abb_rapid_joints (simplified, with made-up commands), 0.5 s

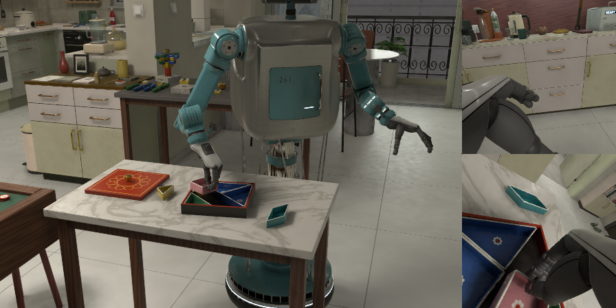R joints -1 26 17 113 42 -84 -23, 392 -373 70, -11 -4 -99, 93 36 -12, 0, tips 15 37 124, 24 50 126, 7 52 125. L joints -30 29 -3 138 -30 -69 113, 350 359 107, 61 -10 -78, -31 -94 -13, 96, tips 15 12 123, 21 -106 124, 4 -106 125. Torso joints 325. Base. Camera 1835 -655 668, -92 22 -32, 24 97 -1
T_ROB_R: MoveAbsJ [-0.5,26.4,17.2,113.5,41.9,-83.9,-23.4], v10, fine, tool0;
T_ROB_R: g_MoveTo 0.0;
T_ROB_R: Set_thumb [15.0,37.0,124.0];
T_ROB_R: Set_index [23.6,49.6,125.5];
T_ROB_R: Set_middle [6.6,52.0,124.9];
T_ROB_L: MoveAbsJ [-30.0,29.1,-3.4,137.8,-29.5,-68.7,113.3], v10, fine, tool0;
T_ROB_L: g_MoveTo 96.0;
T_ROB_L: Set_thumb [15.2,12.0,123.1];
T_ROB_L: Set_index [21.2,-105.6,124.2];
T_ROB_L: Set_middle [4.1,-106.2,125.3];
Set_torso [325.0];
Set_base [0.0,0.0,0.0];

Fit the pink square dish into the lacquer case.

T_ROB_R: MoveAbsJ [-1.0,23.8,18.0,113.1,38.6,-82.2,-18.7], v30, fine, tool0;
T_ROB_R: Set_thumb [16.9,49.3,119.9];
T_ROB_R: Set_index [22.6,44.6,123.5];
T_ROB_R: Set_middle [5.8,48.2,122.7];
